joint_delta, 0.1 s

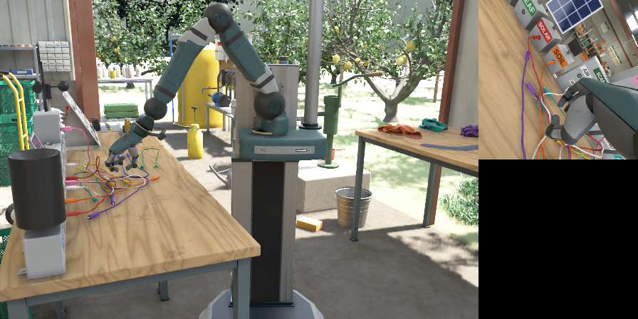R joints 74 27 122 -8 -18, 210 -497 83, -16 -11 -98, 51 -86 1, 11, tips 17 28 106, 17 66 108, 7 44 74. Torso joints 657. Base. Camera 1569 -142 482, -97 2 -25, 2 100 1

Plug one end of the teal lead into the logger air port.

R483565421510453501t500500500i500500500m500500500
